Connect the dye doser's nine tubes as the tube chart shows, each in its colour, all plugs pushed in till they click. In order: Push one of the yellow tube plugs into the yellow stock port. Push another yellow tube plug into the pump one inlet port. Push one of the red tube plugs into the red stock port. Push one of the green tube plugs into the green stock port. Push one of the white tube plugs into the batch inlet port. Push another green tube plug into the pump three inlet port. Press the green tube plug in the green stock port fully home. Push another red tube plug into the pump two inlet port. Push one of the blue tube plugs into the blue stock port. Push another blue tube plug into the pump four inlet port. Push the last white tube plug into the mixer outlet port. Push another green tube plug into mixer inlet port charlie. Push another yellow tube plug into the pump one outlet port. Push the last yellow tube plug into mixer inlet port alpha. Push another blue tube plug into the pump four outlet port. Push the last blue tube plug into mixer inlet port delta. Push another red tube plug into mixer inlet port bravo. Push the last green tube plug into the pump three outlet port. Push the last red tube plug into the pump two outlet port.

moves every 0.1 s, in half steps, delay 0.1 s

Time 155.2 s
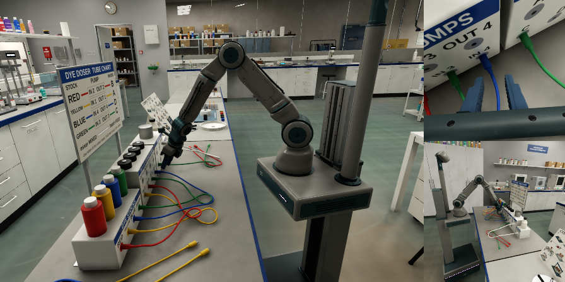C521 R441634517459589519543501590031e518510498

R541500390500564498500
R543500386500568498500e506504410
R543502386500568498500e503510424
R543502384500566500500e500516430
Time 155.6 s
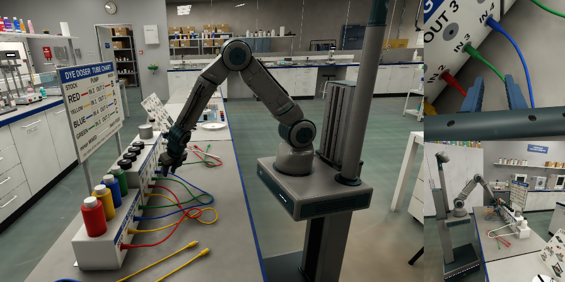C521 R449633496471589535577500564031e519510475

R543502384500566500500
R543500386500566500500
R541500386498566498500
R541500386498566498500
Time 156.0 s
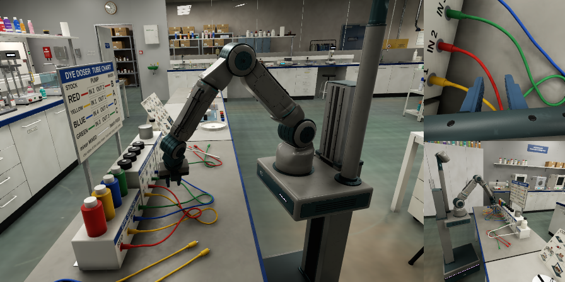C521 R458633473489589544598501522031e519513461

R543502386500566500500
R543506386500566500500e489536452
R541510386500566500500
R541514388498566500500
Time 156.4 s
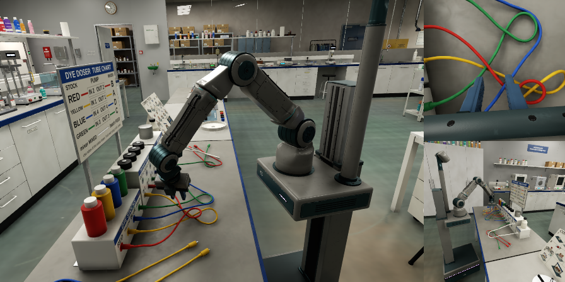C521 R466634449511589544597501475031e518520450

R541518388498566500500
R541522388500568498500e505548436
R538526398500562498500e519548426
R532526411498550500500e524542430
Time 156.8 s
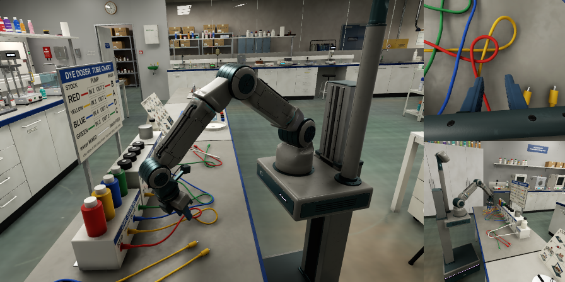C521 R474637426530589534575500434031e517529439

R523522438498534500500e519530454
R512516469e511520471
R503510490500506500500e506510487
R500502498
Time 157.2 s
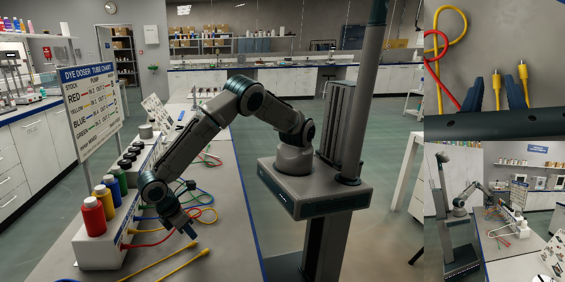C521 R479641412538589525556500417031e520536428

R500500500
hold
hold
R500518500e501514488
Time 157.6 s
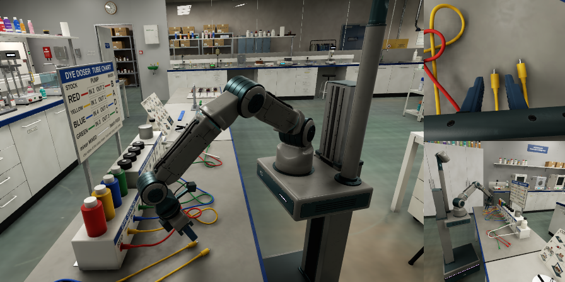C521 R479642412538589525555500416031e521536428

R500538500e503528476
R500548500500502500500e503538470
R498542500e507534473
R500528502e506526479
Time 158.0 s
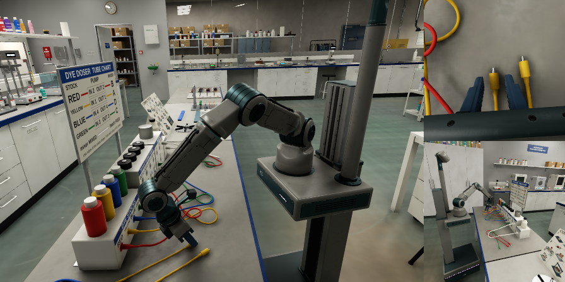C521 R479649412538589525554500416031e521541424

R500516500e506516485
hold
R500502500
hold
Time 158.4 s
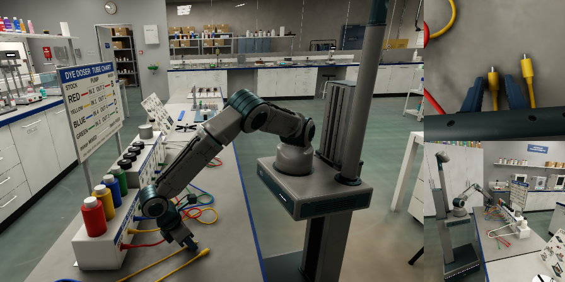C521 R479652412538589525554500416031e522545421

R500500502500500500469
hold
hold
hold
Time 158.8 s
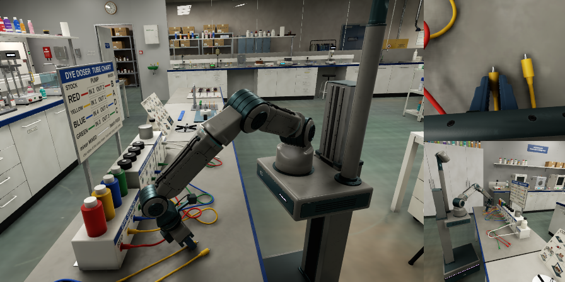C521 R479652412538589525554500416013e522545421

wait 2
R500474498500492500500
R500446498500480500500
R500414496500462500500
R500400496500444500500
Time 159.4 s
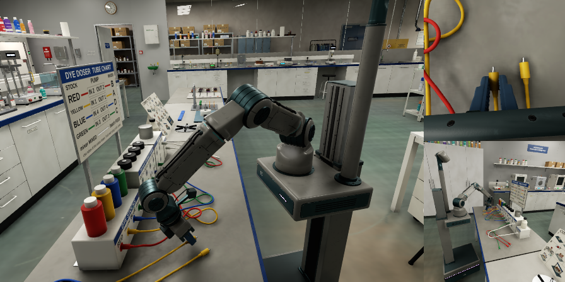C521 R479645412536589528561500421013e524541421

R499394494500434500500
R501394494502432500500
R501396494502434500500
R499396494502434500500
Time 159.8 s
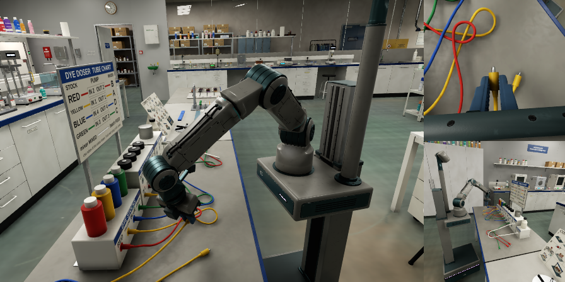C521 R479624411520589541590500456013e534529422

R499398494500434500500
R499398492500432500500
R501398494500434500500
R501396494502434500500
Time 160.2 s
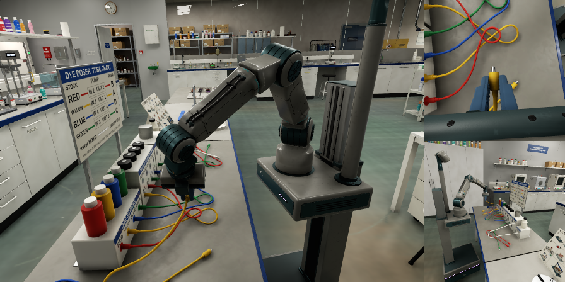C521 R479603409499589545600500502013e544516428

R500396496502434500500
R500396496500432500500
R500394502500434500500
R499392508500436500500
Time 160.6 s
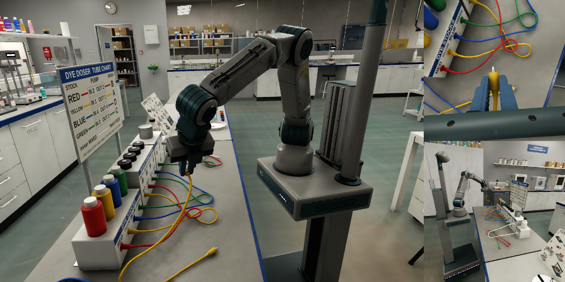C521 R479582408478589540588500548013e554504439

R500388520500446500500
R500390532500458500500
R501410546500472500500
R501438559502480500500
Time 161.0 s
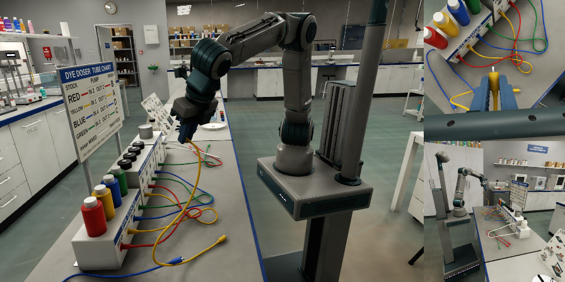C521 R479559413466589529566501575013e561494454

R500472570502484500500
R501496583500484500500
R497524596500482500500
R490544606500480500500
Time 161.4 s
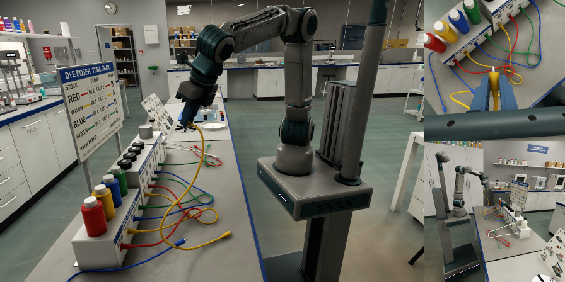C521 R479555428462589525556500583013e567489468

R478566602500478498500
R467578593500476498500
R459590578500476500500
R452594567500476500500
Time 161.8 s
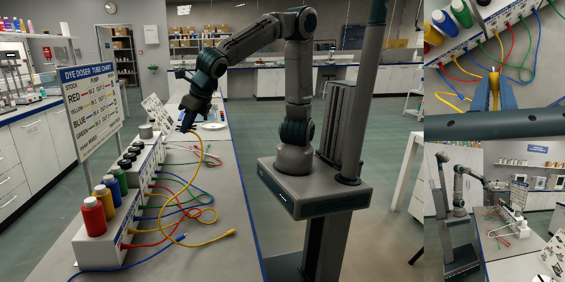C521 R474569448459589519542500591013e570487479

R446598554500478500500
R440602546500478500500
R437604539500476500500
R435604537500476502500
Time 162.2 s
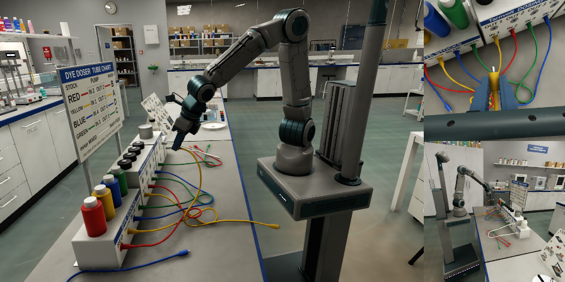C521 R463589459457589512527500596013e562489473

R432604533500476502500
R432604531500476500500
R428604530500476500500
R428600528498478500500
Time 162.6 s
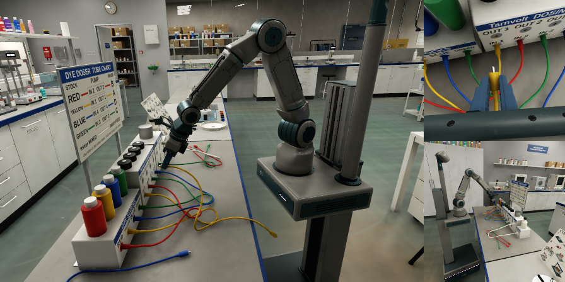C521 R450610466455589505510499599013e543496468

R437580523498484502500
R450556514498490502500
R471528505
hold
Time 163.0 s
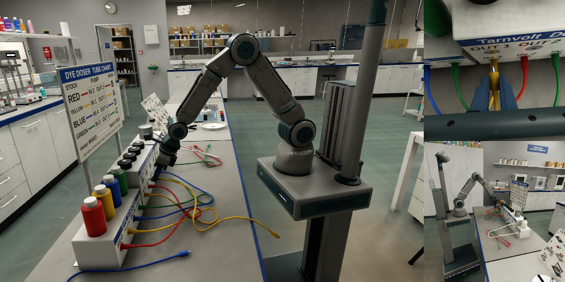C521 R438625470455589500500500600013e524505474

hold
R500498498
hold
hold
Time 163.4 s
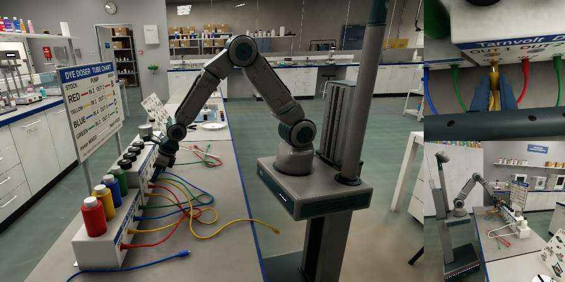C521 R438625470455589500500500600013e523507475

hold
hold
hold
hold
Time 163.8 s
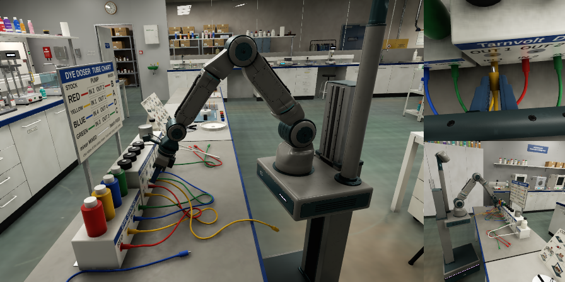C521 R438625470455589500500500600013e523507475

hold
hold
hold
hold
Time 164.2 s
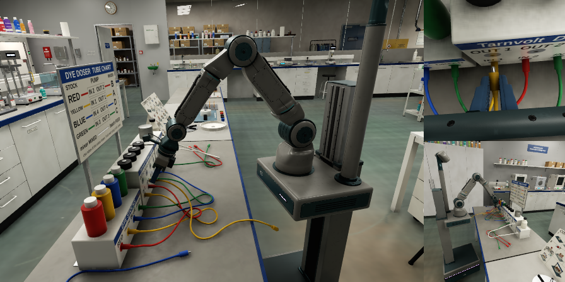C521 R438625470455589500500500600013e523507475

R490500501
R480500502
R474500501
R476500501
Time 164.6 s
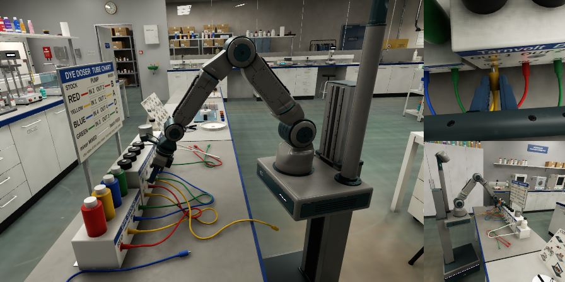C521 R435625470455589500500500600013e522507475

R480500500
R480500500
R476500501
R472500501
